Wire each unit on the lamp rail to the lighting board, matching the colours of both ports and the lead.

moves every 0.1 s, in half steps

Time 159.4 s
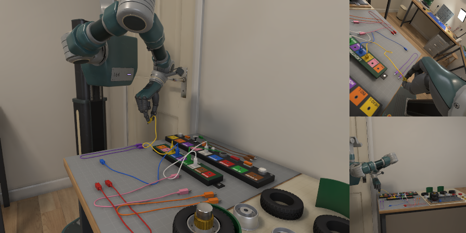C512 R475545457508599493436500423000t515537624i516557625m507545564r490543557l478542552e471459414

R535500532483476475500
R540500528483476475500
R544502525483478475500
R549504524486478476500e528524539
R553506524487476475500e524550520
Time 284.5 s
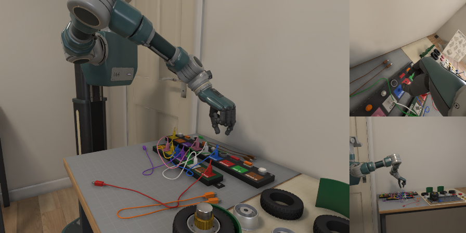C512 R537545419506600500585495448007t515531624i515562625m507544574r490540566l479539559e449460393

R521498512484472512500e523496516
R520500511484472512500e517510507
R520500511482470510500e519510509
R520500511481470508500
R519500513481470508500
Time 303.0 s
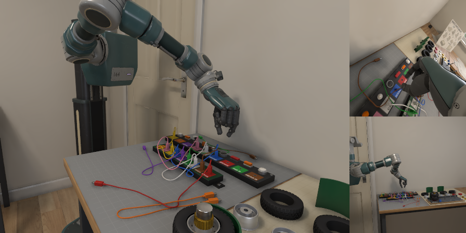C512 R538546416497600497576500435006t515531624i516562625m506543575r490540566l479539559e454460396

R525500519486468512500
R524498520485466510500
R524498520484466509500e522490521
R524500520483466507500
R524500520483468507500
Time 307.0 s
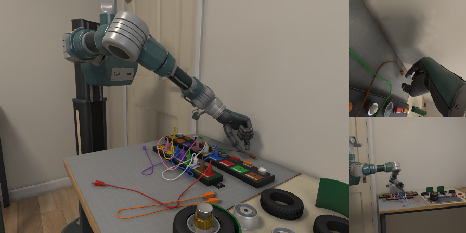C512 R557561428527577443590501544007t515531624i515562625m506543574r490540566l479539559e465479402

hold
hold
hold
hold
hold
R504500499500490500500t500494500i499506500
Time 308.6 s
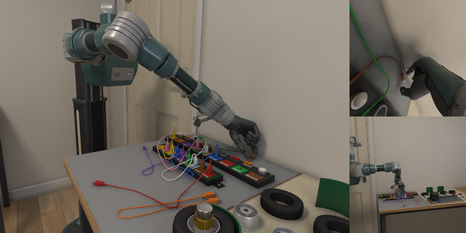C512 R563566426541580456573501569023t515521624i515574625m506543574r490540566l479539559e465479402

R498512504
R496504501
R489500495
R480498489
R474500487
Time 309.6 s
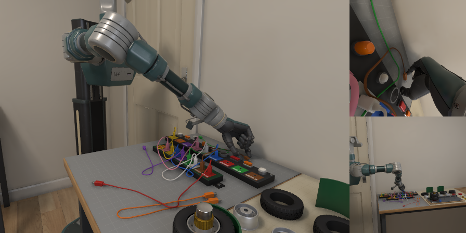C512 R556567422541580456573500569023t515521624i515574625m506543574r490540566l479539559e459480396

R505474507
R502482503
R500492503
hold
hold
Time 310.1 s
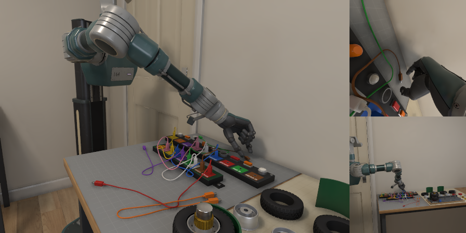C512 R557563422541580456573500569023t515521624i515574625m506543574r490540566l479539559e459477397

R500496503t500503500i499497500
R500494503t501509500i500492500
R501492504497504500500t500503500i500497500
R502490506497510500500t501513497i502488497m500501498r500500498l500500499
R504490512499520498500t500503500i500495500m500501500r500501500l500500501
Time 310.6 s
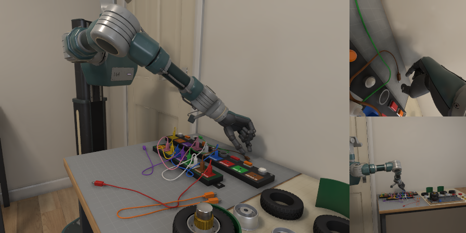C512 R557562423539579453576501565007t516531623i516563624m506544573r490540565l479539559e460476397

R506492515496528498500t500502501r500500501l500500501
R507496520495532496500t499499501i499500501m500500501r500500501
R507498520495534496500t500510497i501490497m500500499r500500499l500500499
R505500518494534499500t500501500i500499500m500499500r500500499l500500499
R508498514494532499500t501506498i501494498m500500499r500500499
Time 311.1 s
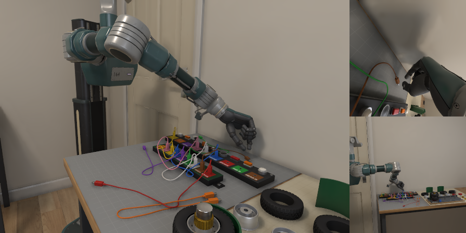C512 R559561426524576440592501539001t515535623i516559624m506543574r490540565l479539559e466481403

R504500509496526498500t501511497i502489497m500500497r500500497l501500497
R501500504497518500500t500496501i500504501m500500501r500500501l500500501
R500498503497510500500i498508502l500500501
R500498503t499492502i498508502
hold
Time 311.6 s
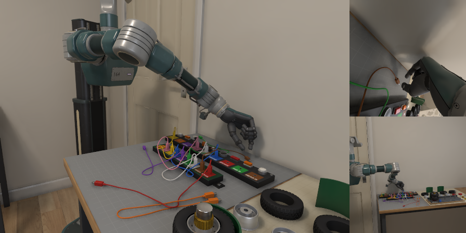C512 R559561427518575436596501528006t515532624i515562625m506543575r490540566l478539559e470482407

hold
R502506499
R502514496
R501520494
R500520497
R499520498
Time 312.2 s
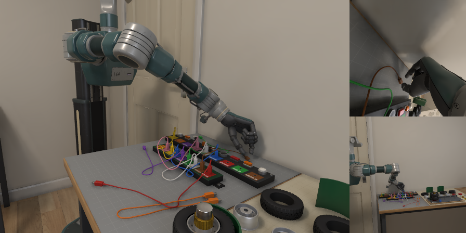C512 R559565426518575436596501528006t515531624i515562625m506543575r490540566l478539559e470485407

R498518501
R498514501
R498510501
R498506501
hold
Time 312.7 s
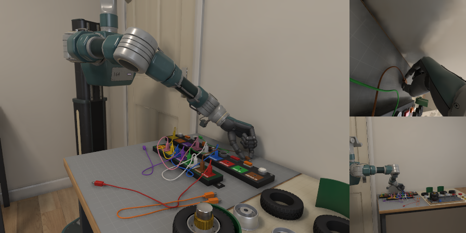C512 R559568425518575436596501528006t515531624i515562625m506543575r490540566l478539559e470487407

Ri500501500
hold
Rt500502500i500498500
Rt500504500i500496500
Rt500504500
Rt500504500i501495500
Rt500504500i501494500
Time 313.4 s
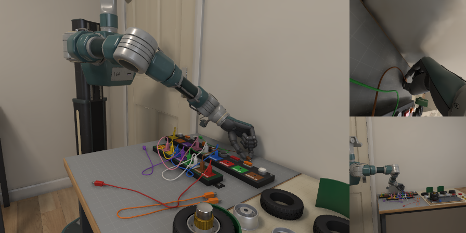C512 R560568425518575436596501528001t515536624i515560626m506543575r490540566l478539559e470487407

Rt500504500i501493500
Rt501501499i501495498
R498502501501500502500t501505498i502492497m500500498r500500498l501500499
Rt501508497i502490496m500500497r500500497l501500497
R497502502m500500497r500500497
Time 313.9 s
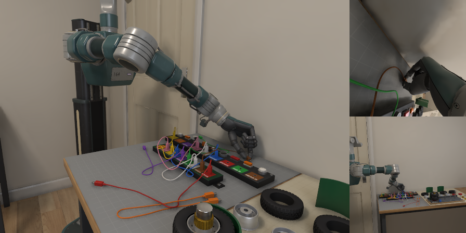C512 R560568425518575436596501528000t515537624i516558626m506544572r490540564l479539557e470487407

Rm500500497r500500497l501500497
Rt501508498m500500497r500500497
Rm500500497r500500497l500500498
R497500502t501510497i502489496m500500497r500500497l500500498
R497482502t502516494i503483493m500500497l500501498
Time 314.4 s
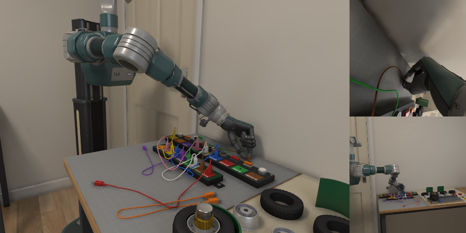C512 R559568426518575436596501528000t515537624i516557626m506544568r490540559l479539554e470487407

R498462501t502518493i503481492m500500497r500501498l500501498
R502444499506510501500t502513496i502487496m500500497r500501498
R502438496512518504500t501508498i501492498m500500497l500501498
R501432492517526503500m500501498r499501499
R502430486520530503500m500501498l500501499
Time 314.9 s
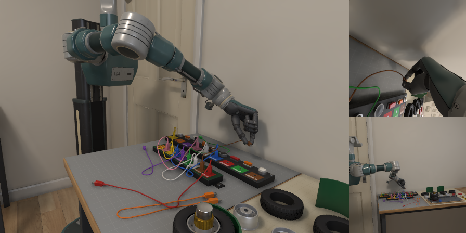C512 R559553424507581442599501514000t515537624i516557626m507545564r490541557l478541551e469478406

R501430480521532502500r500501499
R498428477521532502500
R498430477522532499500
R500432476520532498500r499501499
R499436474520532498500
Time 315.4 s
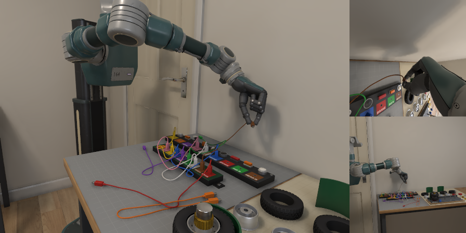C512 R559535418493591460599501484000t515537624i516557626m507545563r490542556l478541551e466470404

R499440474521532495500
R497446475520532493500
R497454475520532493500
R496464473519532492500
R496472473519532492500
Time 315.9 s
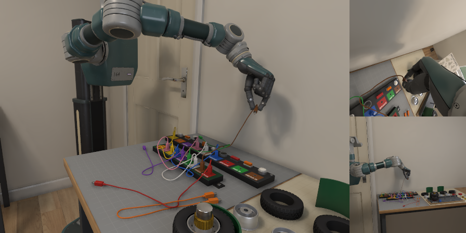C512 R558523411490598481590501456000t515537624i516557626m507545563r489542556l478542551e463466402

R494482475518532490500
R494492477516532488500
R493500476517532486500
R494502475517532486500
R493506476515532487500
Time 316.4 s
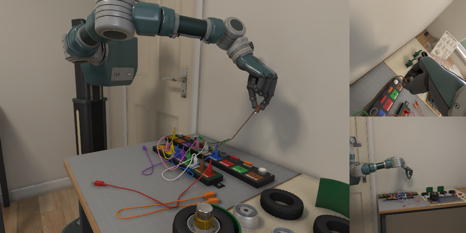C512 R557522404498600499572500431000t515537624i516557626m507545563r489542556l478542551e459467398

R492510479514532485500
R492514479513532484500
R493516476512532482500
R492520479512532482500
R492524479511532480500
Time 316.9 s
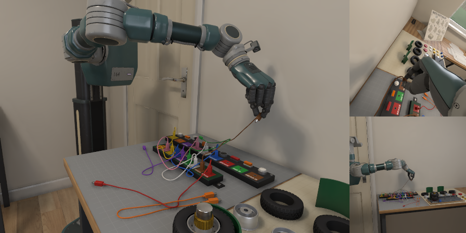C512 R556527398516598509549500413000t515537624i516557626m507545563r489542556l478542551e455471394

R492526479509530481500t502509497i501492497
R491530480508532480500
R491532480506532481500
R492534481505532479500
R492536479504532478500
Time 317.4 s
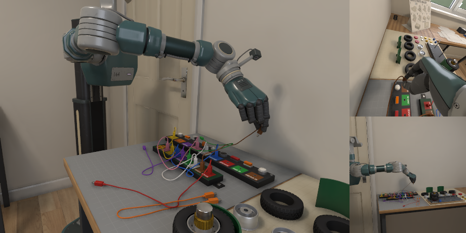C512 R555535391537593507521500402000t515537624i516557626m507545563r489542556l478542551e452478392

R492538481502532479500
R492536481502532479500
R493536483501532477500
R490536482499532478500
R491534484498532480500
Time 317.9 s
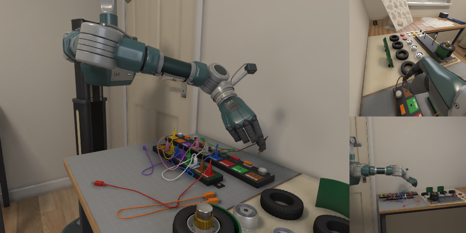C512 R554544386554584496494499400000t515537624i516557626m507545563r489542556l478542551e451486391

R494530487495532479500
R496528491495532479500
R495524493495532479500
R496520498493532480500
R497516502493526483500e531510523
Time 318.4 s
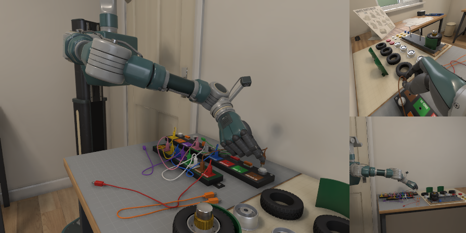C512 R553551382565571473462499407000t515537624i516557626m507545563r489542556l478542551e455495395

R498510504495518489500e524492517
R498500501497510495500e518492512
R500498503
hold
hold
R494506516
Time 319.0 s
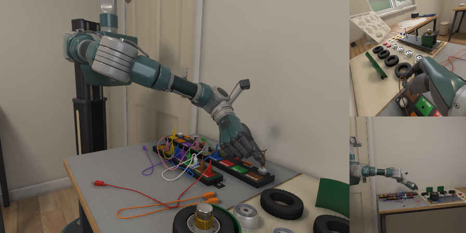C512 R553552382566568467457499410000t515537624i516557626m507545563r489542556l478542551e459493397

R491516529
R490522531500500503500
R494524526
R497522517
R497518507e507502507
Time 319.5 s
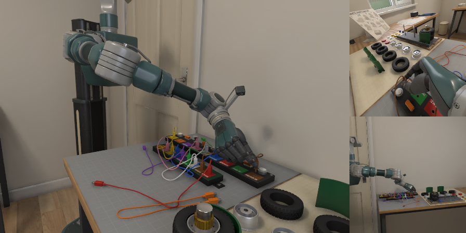C512 R551558388565569467457498410000t515537624i516557626m507545563r489542556l478542551e460497399

R498512501e509492506
R500508503e509492506
R500506503
R500506503
R500506503
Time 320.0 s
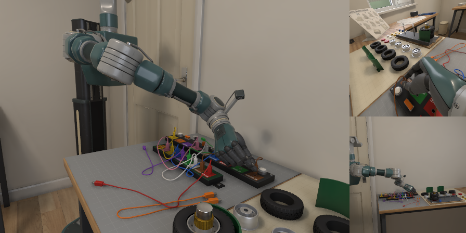C512 R551560388565568467457498410000t515537624i516557626m507545563r489542556l478542551e461495400

R501506504t502510497i501490497
R501506504t502512496i502488496r500501500
Rt502514495i502487495
R500504503t502516494i503485494
Rt502517493i503483493
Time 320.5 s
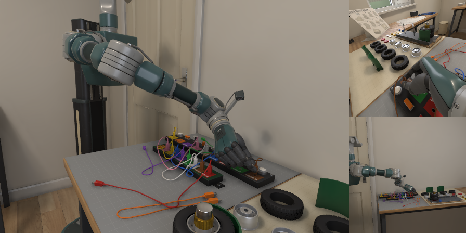C512 R551561388565568467457498410000t516538624i516557626m507545563r490543556l478542551e462496400

Rt502518493i503482493
hold
R500504503t503521491i504479491
R500506503t503528487i505472486
R498510504t504529486i506471485
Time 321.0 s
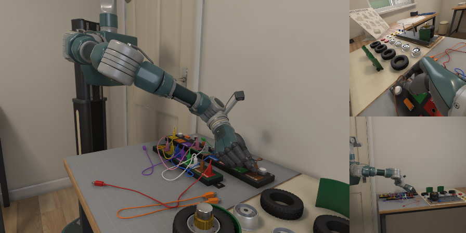C512 R551561388565568467457498410000t516538624i516557626m507545563r490543556l478542551e462496400

R499514506
R499516506t503528486
R501518504
R501520504
R499514506
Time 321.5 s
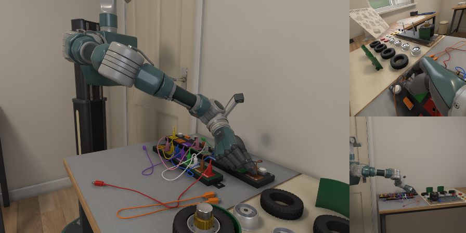C512 R551563388565568467456498410000t517539623i516557625m507545563r490543556l478542551e462497401

R497512507
R496506505
R498500504
R500498503
hold
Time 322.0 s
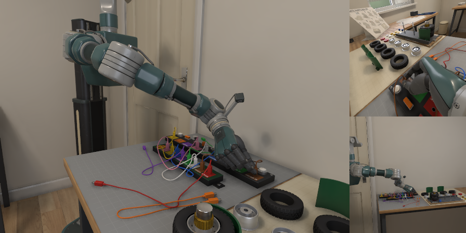C512 R551562388565568467457498410000t516539623i516557625m507545563r490543556l478542551e462497401

hold
Rt501515494i502484494
Rt501500500i500499500
Rt500499500i500501500
Rt500499500i500501500
Rt500499499i500501499
Rt500498500i500502500
Rt500497500i500503500
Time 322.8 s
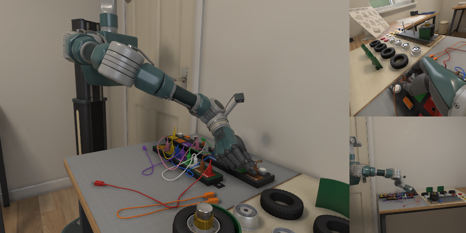C512 R551563388565569467457498410002t516535623i516561626m507545563r490543556l478542551e462497401

Ri500503500
Rt500498500i500501499m500500502r500499502l500499501
R498494501t500498501m500497504r500500504l501497503
R493488505t499498501m500500505r500499504l501498505
R484476509m500500504
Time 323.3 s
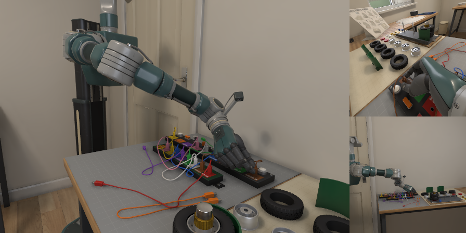C512 R550561388565569467457498410006t515532624i516563625m507544567r490542560l479539555e461496400

R475468513500498500500m500502505r500497504l500500502
R470462516500492500500m500500506r500498505l500501503
R470460513500484500500
R476462512500472500500m499499503l500500502
R482464513500466500500r500500501
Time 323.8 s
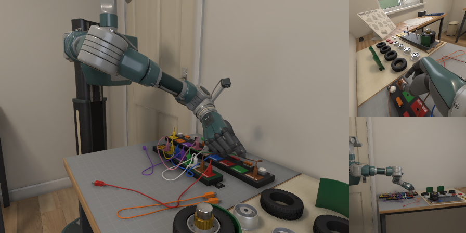C512 R543551392569569478471498404007t515531625i516563625m506543574r490540565l478539558e453489392

R488466518500464500500m500500501l501500501
R491472526500462500500l501500501
R493480532500462500500
R492488540500462500500
R491494546500462500500
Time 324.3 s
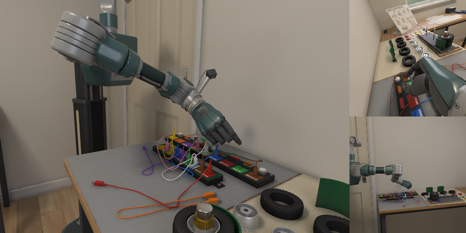C512 R541546401572569503506499400007t515531625i516563625m506544574r490540566l479539559e441483386

R490498549500462500500
R492498547500462500500e475490488
R492498547500464500500e477488492
R493500549500464500500e473506490
R492500547500464500500
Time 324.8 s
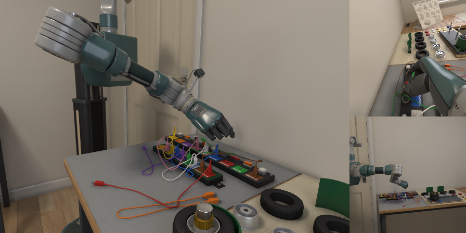C512 R539546414567569528539499408007t515531625i516563625m506544574r490540566l479539559e434482383

R492498545500462500500
R493496546500462500500
R494498551500462500500
R494500551500464500500
R495500548500464500500
